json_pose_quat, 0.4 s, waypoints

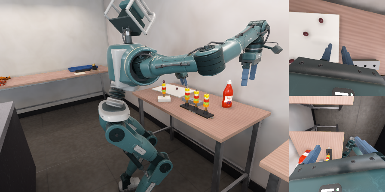R 468 -409 305, 0 0 -100, -87 -50 0, 110. L 535 274 103, 37 8 -92, 21 -98 0, 31. Base. Camera -161 -979 518, 24 91 -34, 96 -28 -6
{"right": {"position": [0.468, -0.409, 0.305], "rotation": [0.001, -0.865, 0.502, 0.001], "gripper": 0.110}, "left": {"position": [0.535, 0.274, 0.103], "rotation": [0.021, -0.976, -0.103, -0.193], "gripper": 0.031}, "base": [0.000, 0.000, 0.000]}

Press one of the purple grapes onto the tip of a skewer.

{"right": {"position": [0.468, -0.408, 0.306]}, "left": {"position": [0.613, 0.375, 0.053], "rotation": [0.023, -0.962, -0.090, -0.257]}}
